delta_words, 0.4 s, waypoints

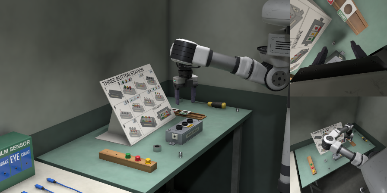R 185 566 1875, 0 100 -1, 91 0 41, 74. Camera 675, 0 28 96, 100 1 0

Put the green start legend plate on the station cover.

R right 7 down 36 away 92 ccw 29
